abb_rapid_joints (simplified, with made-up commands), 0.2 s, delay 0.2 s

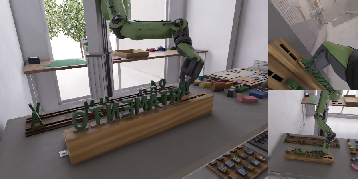R joints 17 45 66 -69 32, 458 -639 148, -30 -31 -90, 66 -75 4, 2, tips 15 35 124, 16 59 125, 6 44 71, -10 40 64. Torso joints 810. Base. Camera 385 -1235 321, -18 93 -32, 98 18 -3
MoveAbsJ [17.4,44.5,65.7,-68.9,32.2], v10, fine, tool0;
g_MoveTo 1.6;
Set_thumb [15.5,34.7,124.0];
Set_index [15.7,58.9,125.3];
Set_middle [6.4,43.7,71.3];
Set_ring [-10.0,40.2,63.8];
Set_torso [809.6];
Set_base [0.0,0.0,0.0];

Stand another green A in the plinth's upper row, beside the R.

MoveAbsJ [17.5,44.7,66.2,-69.4,32.1], v20, fine, tool0;
g_MoveTo 0.0;
Set_thumb [15.4,36.7,123.7];
Set_index [16.3,57.1,125.5];
Set_middle [6.3,43.4,71.8];
Set_ring [-10.0,40.2,63.7];
Set_torso [795.4];
